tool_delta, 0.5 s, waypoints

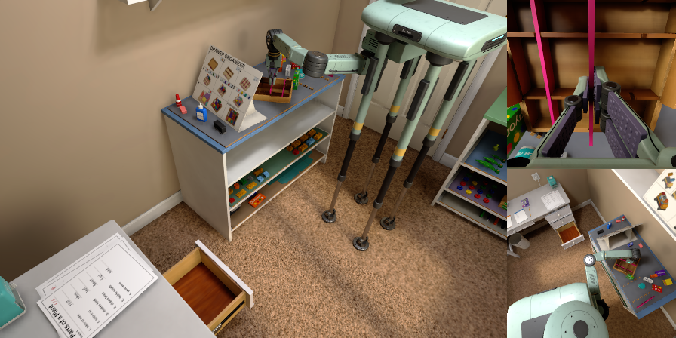R 112 867 1625, 0 100 -3, -99 0 16, 4. Base. Camera 1695, 0 69 72, 100 -1 0

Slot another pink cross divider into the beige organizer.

R497500509499502500496 B500500500
